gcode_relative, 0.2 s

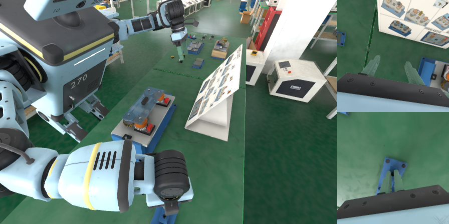R 646 -318 28, 0 0 -100, 86 51 1, 8. L 478 328 197, 31 0 -95, 1 -100 0, 68. Base. Camera 683 -446 533, -25 68 -69, 93 36 2

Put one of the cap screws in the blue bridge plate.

T1 G91 G1 X-0.6 Y0.9 Z20.4 A0.0 B0.0 C0.5 S0.0
